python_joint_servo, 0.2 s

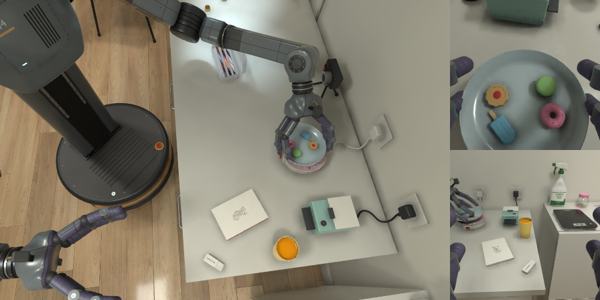R joints -5 19 20 131 79 -60 50, 644 -246 1026, 73 67 -8, 68 -74 3, 151, tips 22 -87 176, 22 87 176, -22 87 176, -22 -87 176. L joints 34 32 -5 66 -118 70 -138, 826 318 838, 55 -43 -72, -61 -79 1, 118, tips 22 68 176, 22 -68 176, -22 -78 174, -22 78 174. Torso joints 562. Camera 849 -149 1664, -24 33 -91, 79 61 1
right.servo_j([-0.083, 0.326, 0.341, 2.289, 1.377, -1.055, 0.872])
right.gripper.move(0.151)
right.move_thumb(0.022, -0.087, 0.176)
right.move_index(0.022, 0.087, 0.176)
right.move_middle(-0.022, 0.087, 0.176)
right.move_ring(-0.022, -0.087, 0.176)
left.servo_j([0.595, 0.551, -0.093, 1.159, -2.065, 1.229, -2.404])
left.gripper.move(0.118)
left.move_thumb(0.022, 0.068, 0.176)
left.move_index(0.022, -0.068, 0.176)
left.move_middle(-0.022, -0.078, 0.174)
left.move_ring(-0.022, 0.078, 0.174)
torso.move(0.562)

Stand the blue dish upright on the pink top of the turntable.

right.servo_j([-0.084, 0.325, 0.342, 2.289, 1.379, -1.055, 0.871])
left.servo_j([0.595, 0.545, -0.098, 1.138, -2.068, 1.206, -2.417])
left.move_index(0.022, -0.069, 0.176)
left.move_middle(-0.022, -0.024, 0.174)
left.move_ring(-0.022, 0.023, 0.174)
